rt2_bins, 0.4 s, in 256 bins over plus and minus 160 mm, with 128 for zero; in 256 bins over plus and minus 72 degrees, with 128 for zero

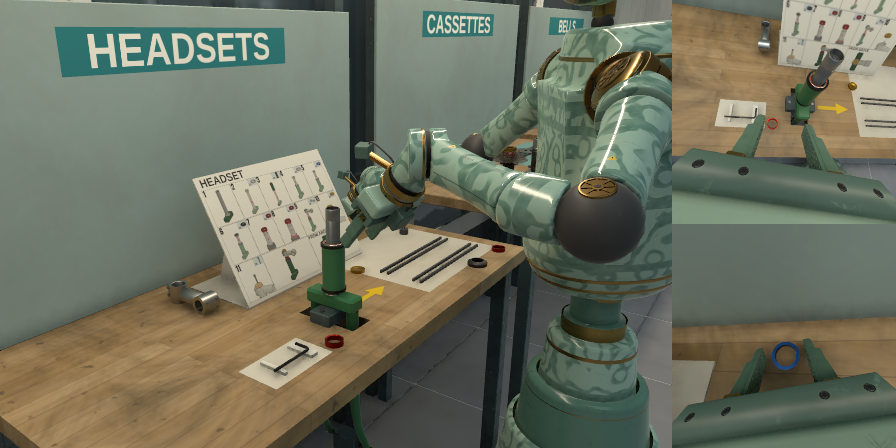R 635 -484 816, 69 -20 -70, -29 -96 -1, 52. L 462 214 1024, 52 -39 -76, -61 -79 -1, 52. Base. Camera 355 1162 1349, 15 -94 -30, -99 -15 -1

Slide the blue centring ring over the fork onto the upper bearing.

0 128 128 128 128 128 128 254 128 128 128 128 128 128 135 128 128 128
